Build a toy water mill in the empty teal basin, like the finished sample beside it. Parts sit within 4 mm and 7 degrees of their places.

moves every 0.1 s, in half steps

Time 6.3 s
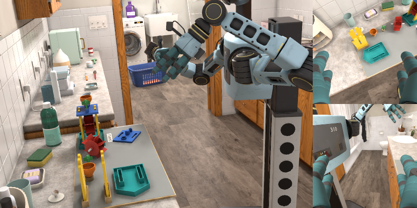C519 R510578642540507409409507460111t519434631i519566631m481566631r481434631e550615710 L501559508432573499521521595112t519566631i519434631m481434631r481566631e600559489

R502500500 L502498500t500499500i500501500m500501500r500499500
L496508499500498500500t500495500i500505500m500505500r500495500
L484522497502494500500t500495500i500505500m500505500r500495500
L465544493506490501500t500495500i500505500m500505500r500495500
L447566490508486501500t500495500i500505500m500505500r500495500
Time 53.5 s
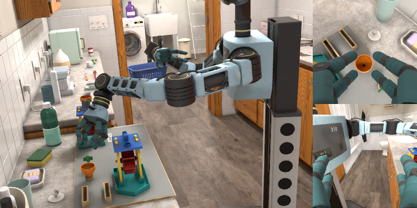C519 R510578642540507409409507460111t519434631i519566631m481566631r481434631e550615710 L430621527467574442413500550024t519520631i519480631m481480631r481520631e513575516

L507556485493532505500
L506538487498522502500
L506522491500514500500
hold
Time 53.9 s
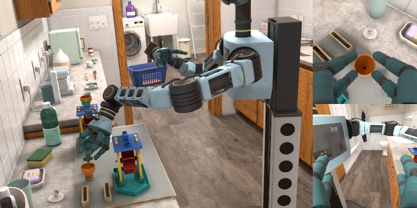C519 R510578642540507409409507460111t519434631i519566631m481566631r481434631e550615710 L431629525457571445421500562024t519520631i519480631m481480631r481520631e516578511

hold
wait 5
L502498498
hold
hold
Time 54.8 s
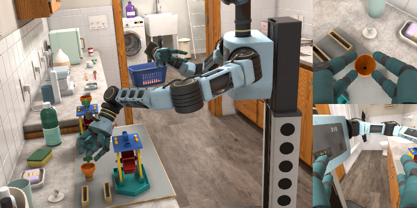C519 R510578642540507409409507460111t519434631i519566631m481566631r481434631e550615710 L431629525456571445422500563024t519520631i519480631m481480631r481520631e517578510

Lt500512500i500487500m500488500r500513500
Lt500519500i500481500m500481500r500519500
hold
hold
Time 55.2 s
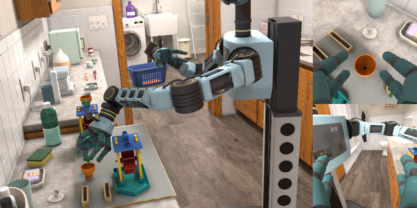C519 R510578642540507409409507460111t519434631i519566631m481566631r481434631e550615710 L431629525456571445422500563054t519536631i519466631m481466631r481535631e517578510

hold
hold
L497508493
L489524484500500502500
L482536476
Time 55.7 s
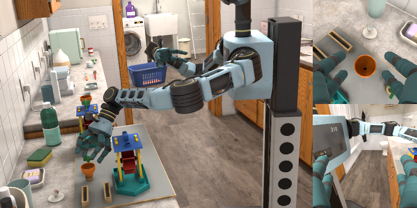C519 R510578642540507409409507460111t519434631i519566631m481566631r481434631e550615710 L430630524456571445422500563061t519539631i519462631m481461631r481538631e517579511

L480542474
L484534477
L492522486
L497510493
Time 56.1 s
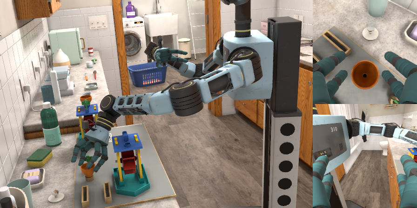C519 R510578642540507409409507460111t519434631i519566631m481566631r481434631e550615710 L428636521456571445422500563061t519539631i519462631m481461631r481538631e516581512

hold
hold
hold
Lt500495500i500505500m500505500r500495500
hold
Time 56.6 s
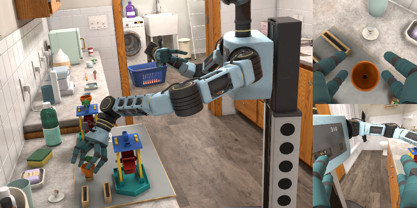C519 R510578642540507409409507460111t519434631i519566631m481566631r481434631e550615710 L427637520456571445422500563060t519538631i519462631m481462631r481538631e516581512

Lt500495500i500505500m500505500r500495500
Lt500495500i500505500m500505500r500495500
Li500506499m500506499r500494499
Lt500489498i500518496m500518496r500482496
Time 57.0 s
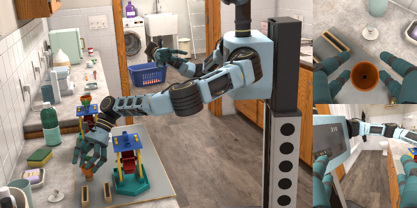C519 R510578642540507409409507460111t519434631i519566631m481566631r481434631e550615710 L427637520456571445422500563047t519532631i519469631m481468631r481532631e516581512

L502496500t500496499i500506499m500506499r500494499
L502488500t500501501i500497501m500500501r500500501
L502478500r500501501
L502466500t500503501
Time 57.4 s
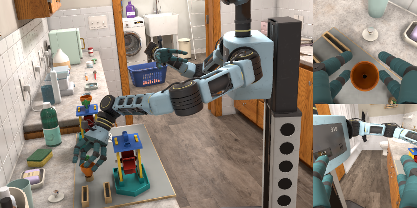C519 R510578642540507409409507460111t519434631i519566631m481566631r481434631e550615710 L427636520456571445422500563041t519529631i519472631m481468631r481531631e516581512

L504458501r500499500
L509442496500506500500
L518424489500512500500
L534402480500520500500r500498500
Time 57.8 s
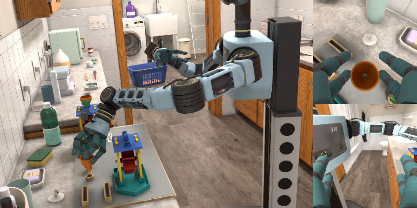C519 R510578642540507409409507460111t519434631i519566631m481566631r481434631e550615710 L428628520454571446424500564044t519530631i519470631m481469632r481532631e518578509

L550390471500526500500
L566384463500528500500m500502499
L578384462500530500500r500498499
L586386461500530500500
